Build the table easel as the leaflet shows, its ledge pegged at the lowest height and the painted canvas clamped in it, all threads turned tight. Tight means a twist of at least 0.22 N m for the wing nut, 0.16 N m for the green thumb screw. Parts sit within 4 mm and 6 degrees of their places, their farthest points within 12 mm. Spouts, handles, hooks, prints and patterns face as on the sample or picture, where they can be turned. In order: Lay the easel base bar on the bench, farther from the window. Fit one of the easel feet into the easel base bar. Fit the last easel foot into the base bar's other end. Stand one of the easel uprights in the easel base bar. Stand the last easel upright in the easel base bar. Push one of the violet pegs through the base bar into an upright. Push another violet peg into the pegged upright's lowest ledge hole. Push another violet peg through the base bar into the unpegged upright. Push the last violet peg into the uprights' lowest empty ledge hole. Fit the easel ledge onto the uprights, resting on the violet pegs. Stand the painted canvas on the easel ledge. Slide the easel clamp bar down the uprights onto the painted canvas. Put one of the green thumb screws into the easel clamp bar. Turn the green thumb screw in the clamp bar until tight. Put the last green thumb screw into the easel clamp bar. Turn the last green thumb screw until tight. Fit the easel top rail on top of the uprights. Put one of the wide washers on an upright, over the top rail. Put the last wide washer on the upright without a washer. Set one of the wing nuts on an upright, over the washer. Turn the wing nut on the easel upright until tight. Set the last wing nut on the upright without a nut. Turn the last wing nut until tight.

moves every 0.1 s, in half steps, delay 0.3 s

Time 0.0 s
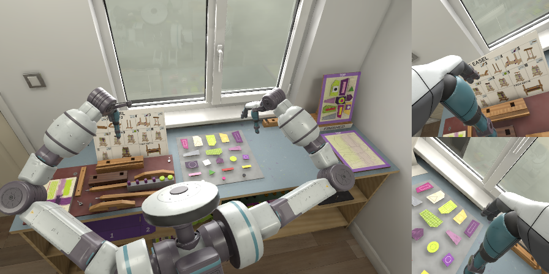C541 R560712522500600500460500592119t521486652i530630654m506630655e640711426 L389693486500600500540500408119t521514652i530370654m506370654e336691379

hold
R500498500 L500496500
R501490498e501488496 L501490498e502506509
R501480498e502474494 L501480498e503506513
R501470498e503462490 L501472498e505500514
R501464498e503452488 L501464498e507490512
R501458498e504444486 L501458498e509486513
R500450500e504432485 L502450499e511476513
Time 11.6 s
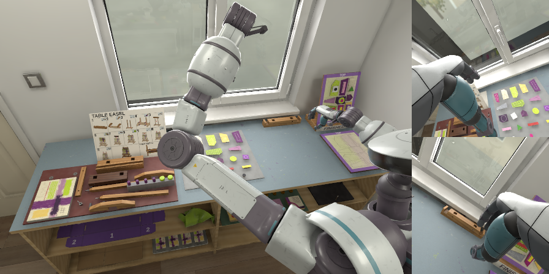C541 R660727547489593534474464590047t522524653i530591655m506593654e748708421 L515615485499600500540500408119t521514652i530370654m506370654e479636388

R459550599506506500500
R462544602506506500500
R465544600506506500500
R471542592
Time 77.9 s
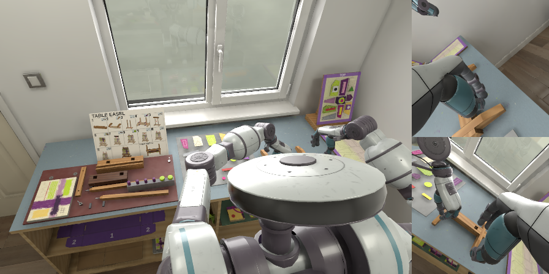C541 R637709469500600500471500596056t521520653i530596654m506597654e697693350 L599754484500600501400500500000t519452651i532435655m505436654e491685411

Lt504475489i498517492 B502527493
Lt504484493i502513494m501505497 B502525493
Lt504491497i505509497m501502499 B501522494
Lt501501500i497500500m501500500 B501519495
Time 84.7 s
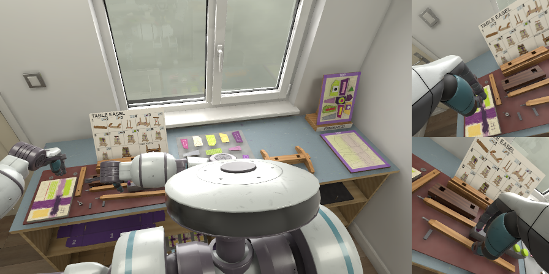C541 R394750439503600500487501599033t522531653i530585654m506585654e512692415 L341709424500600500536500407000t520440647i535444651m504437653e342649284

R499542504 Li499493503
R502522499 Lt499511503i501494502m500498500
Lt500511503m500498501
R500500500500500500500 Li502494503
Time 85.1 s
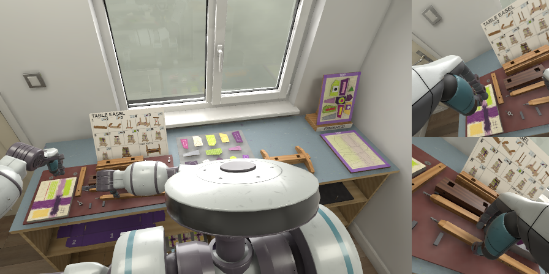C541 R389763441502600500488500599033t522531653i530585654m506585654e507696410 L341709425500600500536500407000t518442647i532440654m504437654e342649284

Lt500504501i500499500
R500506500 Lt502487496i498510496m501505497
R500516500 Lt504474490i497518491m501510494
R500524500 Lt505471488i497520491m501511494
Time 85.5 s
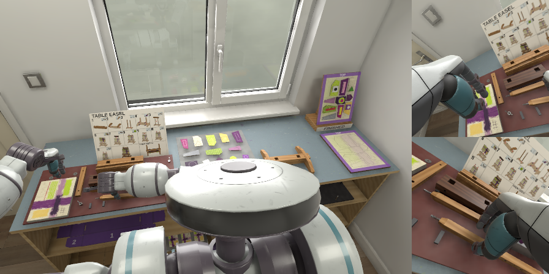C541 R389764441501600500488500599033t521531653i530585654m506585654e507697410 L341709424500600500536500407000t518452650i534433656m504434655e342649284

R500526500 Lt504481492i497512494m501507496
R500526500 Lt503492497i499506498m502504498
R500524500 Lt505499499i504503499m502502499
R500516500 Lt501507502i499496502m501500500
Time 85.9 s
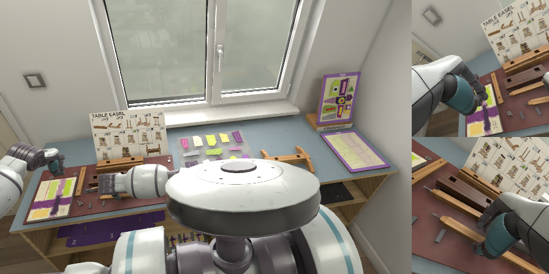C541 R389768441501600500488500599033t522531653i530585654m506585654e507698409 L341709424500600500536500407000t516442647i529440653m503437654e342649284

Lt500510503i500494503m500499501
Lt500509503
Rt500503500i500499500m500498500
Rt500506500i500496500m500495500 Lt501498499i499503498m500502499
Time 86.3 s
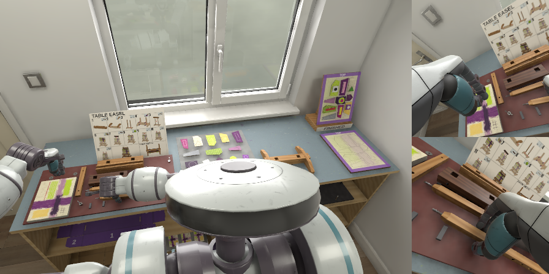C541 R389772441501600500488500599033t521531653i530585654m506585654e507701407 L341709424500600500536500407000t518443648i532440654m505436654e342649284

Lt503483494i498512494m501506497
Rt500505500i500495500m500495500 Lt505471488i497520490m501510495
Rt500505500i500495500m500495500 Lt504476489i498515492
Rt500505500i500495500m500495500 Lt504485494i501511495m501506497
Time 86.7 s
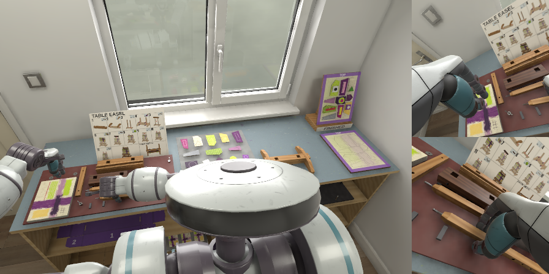C541 R389772441501600500488500599028t522534654i530582654m506582654e507701407 L341709424500600500536500407000t518449650i533438655m505436655e342649284

Rt500505500i500495500m500495500 Lt505493497i504507497m501503498
Rt500501500i500495500m500499500 Lt501504501i497495502m501501499
Rt500508498i500496499m500498499 Lt500511503i498491504m501499500
Rt502521493i500489496m500494497 Lt500511504i500493504m501499501
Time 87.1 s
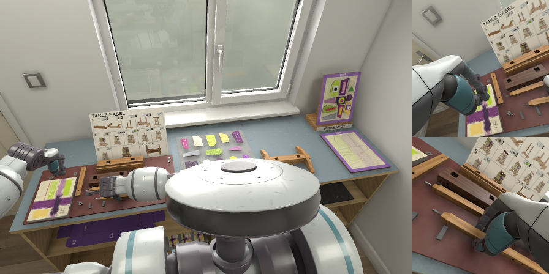C541 R389772441501600500488500599018t522538654i530577655m506577655e507701407 L341709424500600500536500407000t519440647i535445651m504437654e342649284

Rt503533487i499482492m501490495 Lt500511503i501494503m500499501
Rt504535485i499479491m501489495
Ri499478491m501488495 Lt501498499i499504498m500502499
Lt503482494i498513494m501507496
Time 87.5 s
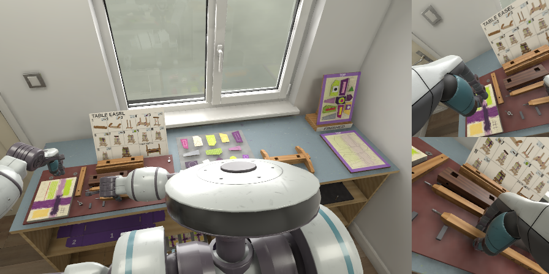C541 R389772441501600500488500599014t522541653i530575654m506576654e507701407 L341709424500600500536500407000t518449650i533435656m505435655e342649284

Rt504533486 Lt505471488i497520490m502511494
Lt504475490i498515492m501509495
Lt504485494i501511495m501505497
R500498500 Lt504493497i504507497m501503498
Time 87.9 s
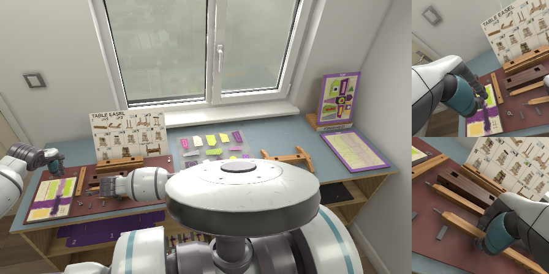C541 R389772441501600500488500599013t522542653i529575654m506576654e507701407 L341709424500600500536500407000t519446649i532439654m505437654e342649284

R500480500 Lt501504501i497495502m501501500
R500458500e506480516 Lt500511503i499491504m500499501
R500440500502500501500e507470520 Lt500511503m500499501
R500434500e505470520 Li501494503
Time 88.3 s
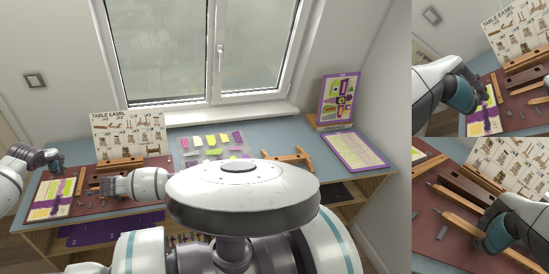C541 R390772441501600500488500599014t522542653i529575654m506576654e507701407 L341709424500600500536500407000t519441647i534443652m504436654e342649284

R500436500500500500500e504472516
R500450500 Lt501490497i499508497m501504498
R500470500 Lt504476491i498518491m501508495
Lt505471487i497520489m501510494
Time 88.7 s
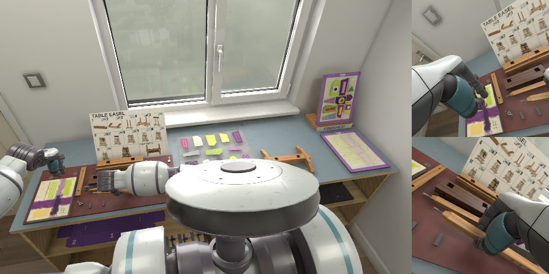C541 R389759441500600501488499599014t522542653i529575654m506576654e508696411 L341709425500600500536500407000t518451650i533434656m504435655e342649284

Lt504478490i496513493m501508495
Lt503489496i498505498m501506498
R504498501 Lt504496499i503503500m502504499
R518490503499498502500 Lt500504501i498494503m501501500
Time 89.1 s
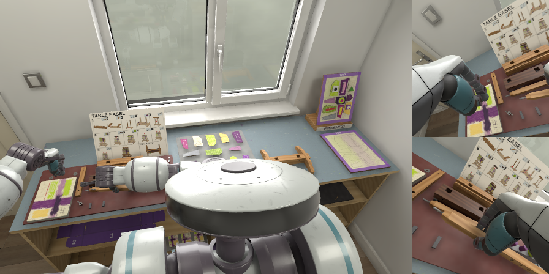C541 R389754441500600500488500599014t522542653i529575654m506576654e508693412 L341709424500600500536500407000t516441647i529442652m503436654e342649284

R538480504498498506500 Lt499511503i499492503m501499500
R566468509497496512500e588504542 Lt499511503i500493503m500499501
R586458513496496515500e615504549
R599450516495496517500e630502547
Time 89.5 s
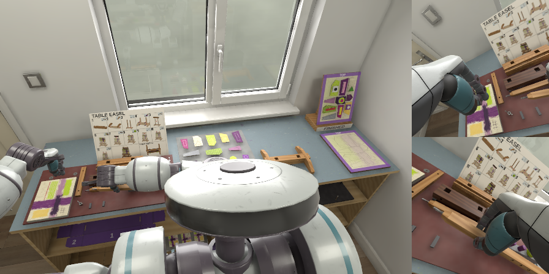C541 R392753441499600500487499599014t522542653i529575654m506576654e510693413 L341709424500600500536500407000t518441647i533442653m504436654e342649284

R604448515495494517500e635504538 Lt501498500i499503499m500502499
R603448519496494515500e635500530 Lt503483494i498513494m501506496
R602450521496494515500e633498523 Lt505471488i497520490m502510494
R602450523494496515500e630496516 Lt505476489i497515492
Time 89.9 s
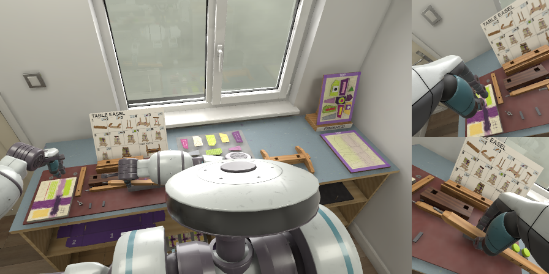C541 R411743444486599498484499599014t522542653i529575654m506576654e539695424 L341709425500600500536500407000t518450650i533436656m504435655e342649284

R603448525493496517500e630494508 Lt504485494i501510495m501506497
R602448527496496515500e628492501 Lt505493497i505506498m501504498
R602448527496496515500e628488495 Lt501503501i498496502m500501500
R600452529496496515500e625488488 Lt500510503i498491504m500499501
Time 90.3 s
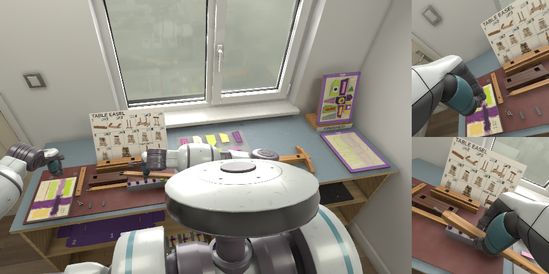C541 R429734448476597495481500598013t522542653i529575654m506576654e559694428 L341709424500600500536500407000t517443648i532440653m505436654e342649284

R599452531496496515500e623484481 Li499493503
R599452531496496515500e621482474 Lt501509502
R601452533496498515500e618480469 Lt500504501
R601454533496498515500e615480465 Lt502490497i499508497m501504498
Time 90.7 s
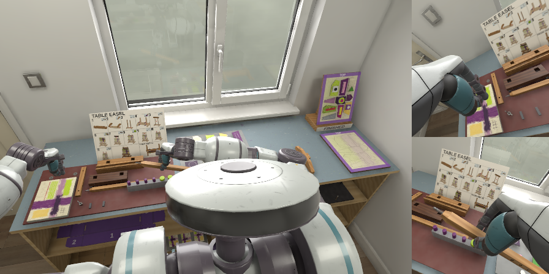C541 R450723454465593493478499598013t522542653i529575654m506576654e586693427 L341709424500600500536500407000t518445649i533438655m504435655e342649284

R600456535496498515500e610478461 Lt504476491i498517492m501509495
R600456535496498515500e607474456 Lt505471487i498520489m501511494
R600456535496498515500e602472451 Lt503480491i497513493m501507496
R600456537498498516500e597472447 Lt503490496i499507497m501504498
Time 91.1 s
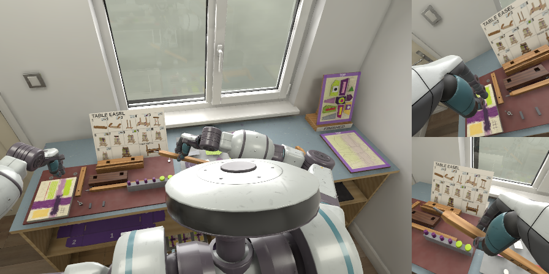C541 R473712461454588490476499597013t522542653i529575654m506576654e616688419 L341709424500600500536500407000t519446649i533440654m505437654e342649284

R602458538498498516500e591472446 Lt505498499i505504499m502502499
R602464538498498516500e586472442 Lt501505502i499496502m501500501
R602462538498498516500t503533487m500487495e580470443 Lt500509502i499494502m500498501
R602462538498500516500e571470442 Lt500508502i500495502
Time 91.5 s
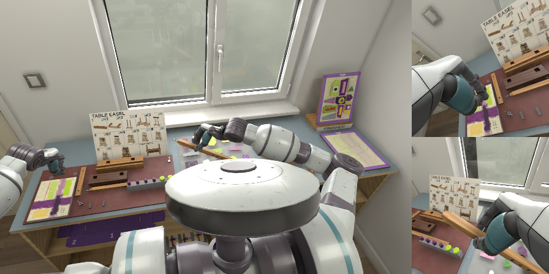C541 R490704468445583488475498597013t522542653i529575654m506576654e631683411 L341709424500600500536500407000t518442648i534441653m504437654e342649284

R604466538498500516500e565472443
R604466538497500518500e559474443 Lt501498500i499503499m500502499
R604472538497500518500e552478446 Lt503483495i498513495m501507497
R604474538497500518500e544482450 Lt505471488i497521490m502511494
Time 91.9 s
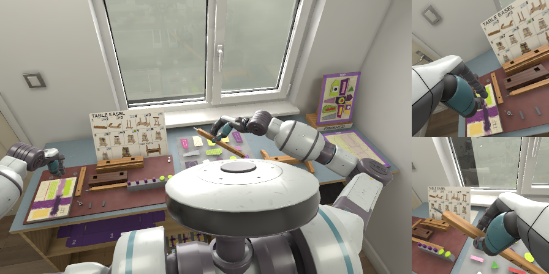C541 R511696475436576486475497597013t521541653i529575654m506575655e648677399 L341709424500600500536500407000t518450650i533435655m504435655e342649284

R606474539499500518500e540486451 Lt504476489i496517491m502509495
R606480537499500518500e536494452 Lt504485493i501512494m501505497
R607482535499500518500e528500458 Lt505492497i505508497m501503498
R609488533499500520500e522504463 Lt502501500i499500501m500501500
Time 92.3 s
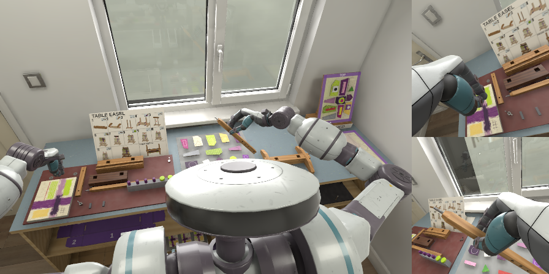C541 R533689483427567485475495597013t521541653i529575654m505575655e659673388 L341709424500600500536500407000t516445649i526437654m504437654e342649284

R609492533498500522500e521506462 Lt500508503i498494503m500499501
R610500529500500523500 Lt500508502i499495502m500499501
R611504528500502523500 Li500496501
R610516523500502523500
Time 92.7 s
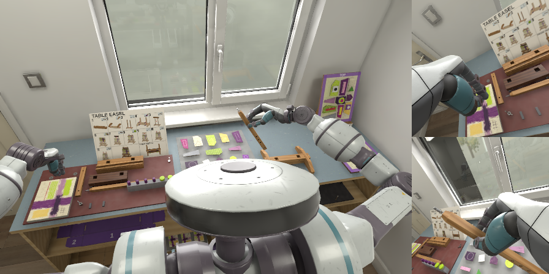C541 R555685490418556484476492597013t521541653i529575654m505575655e666672378 L341709424500600500536500407000t518445648i533439654m505436655e342649284

R609522519502502525500 Lt502489497i499508497m500504498
R607536512501502527500e504532476 Lt504476491i498517492m501508495
R602546506501502527500e500540477 Lt505471487i498520490m501510494
R586556502502502523500e489562480 Lt504481492i497513493m501507496
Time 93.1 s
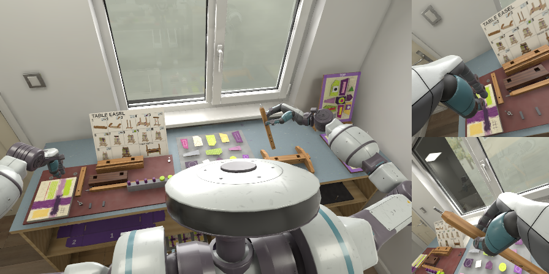C541 R577686495410542486478487597013t521541653i529575654m505575655e669676372 L341709424500600500536500407000t518451650i532435655m505435655e342649284

R565564497503502519500e477582486 Lt504490496i499507497m501504498
R534562497501500513500e473578491 Lt505497499i505504499m502502499
R511550499e474560497 Lt502505501i500497501m501500500
R498526499e483534502 Lt501509502i500495502m500499501
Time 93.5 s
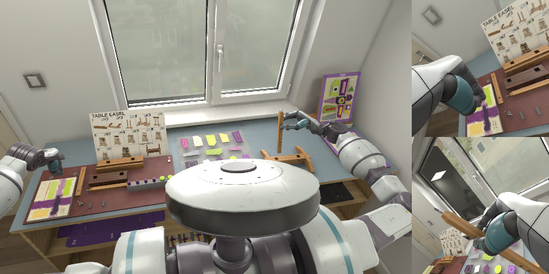C541 R599697496404524488484481597013t521541653i529575654m505575655e667689366 L341709424500600500536501407000t518442648i532440653m504436654e342649284

Re494512500 Lm500499501
hold
Lt501497500i499503499m501502499
R498500499 Lt503483495i498512495m501506497
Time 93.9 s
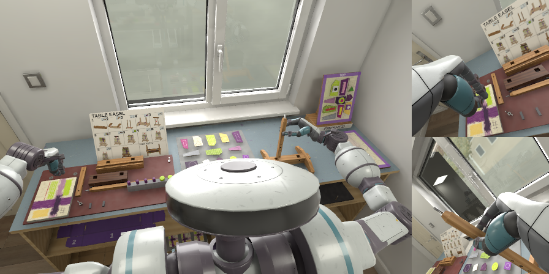C541 R600703496403522488484481597013t521541653i529575654m505575655e664697365 L341709425500600500536500407000t518447649i533437655m504435655e342649284

R498508499501500502500 Lt505471488i497520490m501510494
R498512499503500505500e487524501 Lt504476489i498517491m501509495
R498514499e484530498 Lt504485493i501512494m501506497
R498512499e486526498 Lt505492497i506509497m501503499
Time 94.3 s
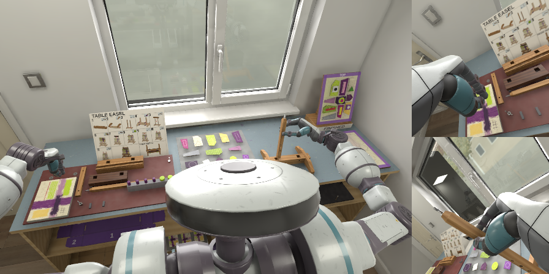C541 R600704496403521488484481597013t521541653i529575654m505575655e664698365 L341709424500600500536500407000t518445649i530438654m505437654e342649284

R497506495e491520495 Lt504500499i507504499m501500500
R496502493e494518492 Lt501508502i501497502m500498501
R494500490e496514491
R498498493e496514493
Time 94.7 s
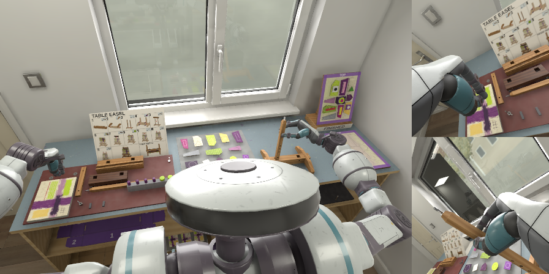C541 R600706496403520488484480597013t521541653i529575654m505575655e661703365 L341709425500600500536500407000t519445649i533438654m504437654e342649284

R505498503497500503500e489514503 Lt501497499i499504498m501501499
R512502516492500506500e481516516 Lt503482494i498513494m501506497
R518502527487500509500t502533487m501488494e474516526 Lt505471488i497520490m501510495
R520504532485500508500e477512531 Lt504475490i498516492m501509496
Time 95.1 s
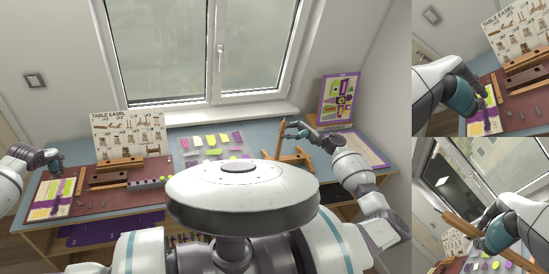C541 R599706494403520488484480597013t521541653i529575654m505575655e660705364 L341709424500600500536500407000t519451650i532434656m504435655e342649284

R522506533485500510500 Lt504485494i500512495m501505498
R522506533485500508500e477508533 Lt503493497i502508497m501503499
R520506532485500508500e470512533 Lt500504501i496496502m501500500
R519508530487500509500 Lt500511503i498493503m500498501
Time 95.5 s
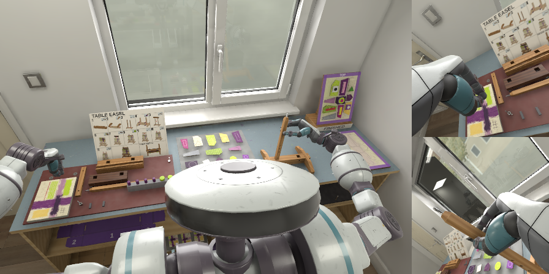C541 R603705500402512487485487598013t522541653i529575654m506575654e656708368 L341709424500600500536500407000t519442648i534440653m504438654e342649284

R516510525490500508500 Lt500511503i500493503
R509514519 Lt500511503
R504512509
R501512504498500499500 Lt501498499i500503498m500501499
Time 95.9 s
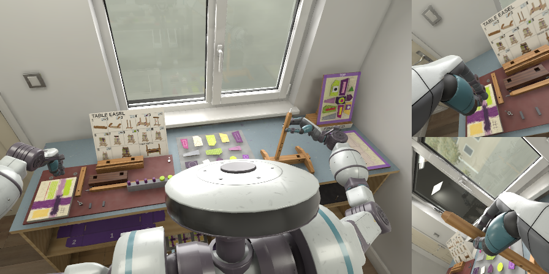C541 R607705506401504486486495599013t522541653i529575654m506575654e651710375 L341709424500600500536500407000t518442648i532439654m505437654e342649284

Lt503482494i499513494m501506497
Lt505471488i497521490m501510495
R499510502 Lt504476490i498516493
R500502500 Lt503486494i500511495m501505497
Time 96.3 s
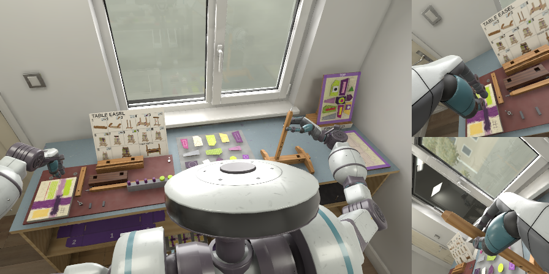C541 R608705507401502486485497599013t522541653i529575654m506575654e649710378 L341709424500600500536500407000t519450650i533437655m505436654e342649284

R498492499 Lt504493497i503507497m502503498
R495486495503500497500 Lt500505501i497495502m501500500
R491482487507498496500 Lt499512504i498492504m501499501
R486490476512498493500 Lt499512504i500493503m500499501
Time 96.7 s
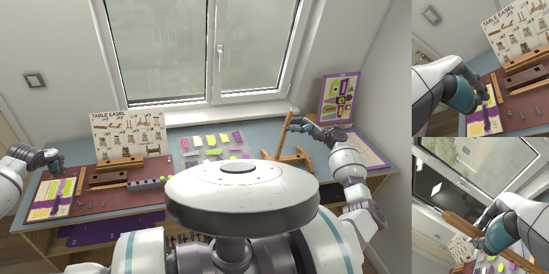C541 R608705507401502486485497599013t521541653i529575654m506575654e649710378 L341709424500600500536500407000t520440647i534443652m504437654e342649284

R477498469518498488500
R476504467518498486500 Lt499511503i501495502m500498501
R476504467518498488500
R479506470515498490500 Lt501496499i500500499m500502499
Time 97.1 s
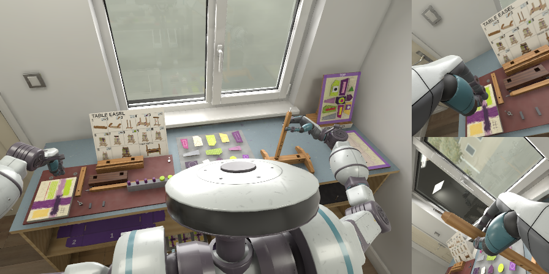C541 R606703504401507485484492598013t521541653i529575654m506575654e651710375 L341709425500600500536500407000t518444648i533438655m505436655e342649284

R484504475513498491500 Lt504482494i499511495m501507497
R492502485 Lt506470488i497520490m501511494
R497500495502500499500 Lt505476490i498515493m501509495
Lt504485493i501511495m501506496
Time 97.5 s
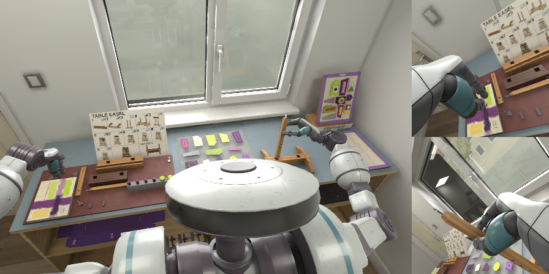C541 R601705497403519485482480596014t521541653i529575654m506575654e654712368 L341709424500600500536500407000t518448649i533439654m505437655e342649284

Lt505493497i504506498m502503498
Lt500504501i497495502m501500500
R498502499 Lt499511504i498491504m501499501
R499502498499502502500 Lt499511503i500493503m500499501
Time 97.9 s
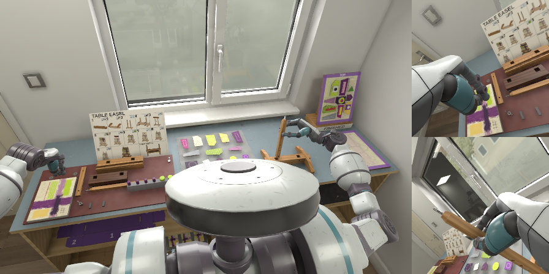C541 R600705497403520486482480596013t521541653i529575654m506575654e654712367 L341709425500600500536500407000t519440647i535444652m504437654e342649284

R499504498498504501500
R499504498498504501500 Lt499509502i501497501m500499500
R501506498 Lt501498500i499503499m500501499
R501506498e503498497 Lt503483494i498512494m501506496
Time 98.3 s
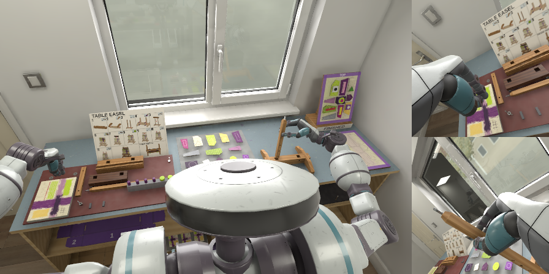C541 R600705496403519486483480596013t521541653i529575654m506575654e654712367 L341709425500600500536500407000t518447649i533436655m505436655e342649284

R499504498 Lt505471488i497521489m501510494
R495502495 Lt504476489i498515492m501509495
R496502491 Lt504485494i501511495m501506497
R498500493 Lt505493497i504507498m501503499
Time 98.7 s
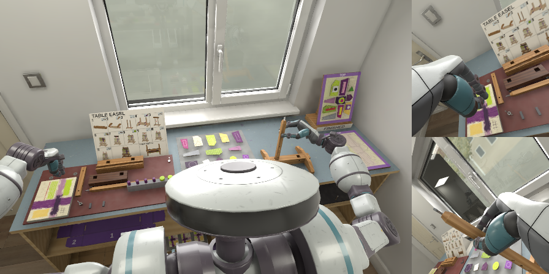C541 R600706496403519488484481597014t521541653i529575654m506575654e654713366 L341709424500600500536500407000t519446649i532440654m505437654e342649284

R505500503495500503500 Lt501503501i498495502m501501500
R512500516492500506500 Lt500511503i498491504m501499501
R518500526487500509500 Lt500511503i500493503m500499501
R519502530487500509500 Lt500510503m500499501
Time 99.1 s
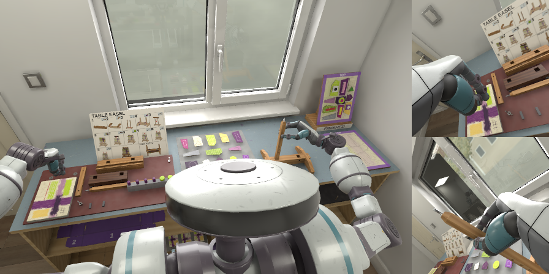C541 R599707495403519488484481597014t521541653i529575654m506575654e655713364 L341709424500600500536500407000t519441647i534443652m504436654e342649284

R520500532487500509500
R521502530485500510500 Lt501489497i499508497m501504498
R521504530485500510500 Lt504476491i498516492m501508495
R521504530487502509500 Lt505470488i497520490m501510494
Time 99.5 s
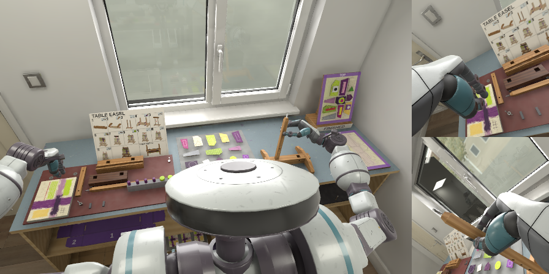C541 R603706500402511486485488598014t521541653i529575654m506575654e653712369 L341709425500600500536500407000t518451650i533435656m504435655e342649284

R516508525490502506500 Lt504478490i497513493m501508495
R510512517493500502500 Lt504488494i499508496m501506497
R504510509 Lt504495498i503505499m502504499
Lt500504501i498495503m501501500
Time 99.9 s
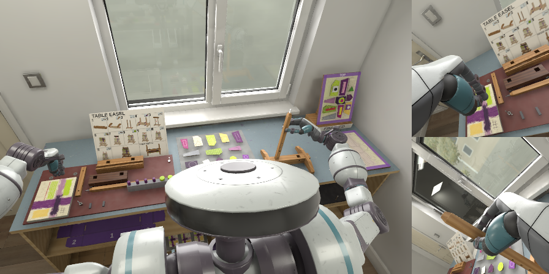C541 R607706506401503486486496599014t521541653i529575654m506575654e650711375 L341709424500600500536500407000t516442648i529441653m504437654e342649284

Lt499511504i499492504m501499501
Lt500511503i500493502
R500510500 Lt500510503i501494502
R500518500 Lm500499500
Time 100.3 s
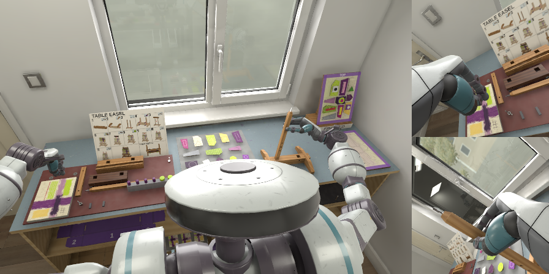C541 R608706508401502486486498599014t522541653i529575654m506575654e648710378 L341709424500600500536500407000t518442647i533441654m504436655e342649284

R499528502500498500500 Lt501497499i499503499m500502499
R499536502t501532487 Lt503482494i498513495m501506497
R498542501e494504507 Lt505471488i496520490m501510495
R499546502499498498500e492504506 Lt504476490i497515492m501509495
